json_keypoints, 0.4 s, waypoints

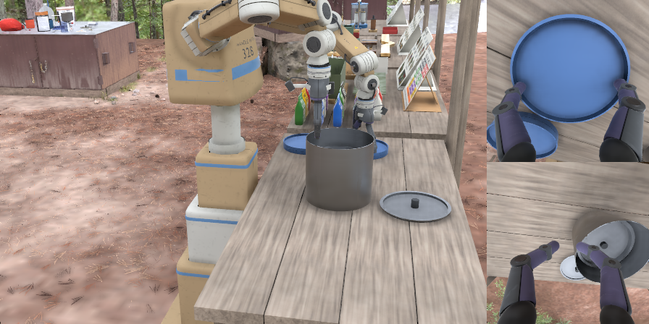R 344 -316 250, 0 0 -100, -8 100 0, 27, tips 0 -22 146, 0 21 146. L 457 226 24, -1 1 -100, 50 -87 -2, 126, tips 0 81 141, 0 -77 143. Base. Camera 486 -1758 722, -22 91 -36, 97 22 -3
{"right": {"points": [344.6, -316.3, 370.4, 346.1, -339.5, 250.3, 342.5, -292.8, 250.4], "thumb": [0.0, -22.0, 145.7], "index": [0.0, 21.3, 146.4]}, "left": {"points": [458.0, 224.1, 144.2, 493.4, 162.4, 23.0, 420.3, 288.9, 25.4], "thumb": [0.0, 81.4, 141.1], "index": [0.0, -77.0, 143.1]}, "base": [0.0, 0.0, 0.000]}

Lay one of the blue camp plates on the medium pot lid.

{"right": {"points": [345.2, -316.0, 370.3, 346.8, -339.3, 250.3, 343.1, -292.5, 250.3], "thumb": [0.0, -22.1, 145.6], "index": [0.0, 20.6, 146.2]}, "left": {"points": [458.4, 223.1, 156.3, 493.2, 162.9, 34.2, 420.3, 289.4, 38.5], "thumb": [0.0, 89.2, 136.1], "index": [0.0, -93.1, 134.9]}, "base": [0.1, -0.1, 0.000]}
